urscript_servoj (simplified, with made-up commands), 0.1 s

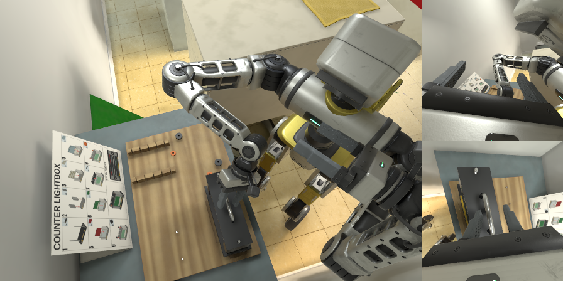R joints 103 36 -98 130 -118 78 34, 418 -67 1070, 56 13 -82, 77 -45 46, 44. L joints 74 2 -1 119 92 -92 160, 298 18 1430, 0 -100 -6, -84 3 -53, 110. Torso joints 466. Base. Camera 576 43 1845, -31 -34 -89, -69 72 -3
right: servoj([1.7988, 0.6230, -1.7163, 2.2705, -2.0513, 1.3696, 0.5858])
right: rq_move(153)
left: servoj([1.2956, 0.0383, -0.0107, 2.0700, 1.6113, -1.6028, 2.8000])
left: rq_move(0)
set_torso([0.466])
set_base([0.000, 0.000, 0.0000])

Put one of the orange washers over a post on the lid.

right: servoj([1.8688, 0.6810, -1.6656, 2.2550, -1.9330, 1.3638, 0.5014])
left: servoj([1.2969, 0.0371, -0.0131, 2.0684, 1.6093, -1.6021, 2.7999])
set_base([0.000, 0.000, 0.0002])
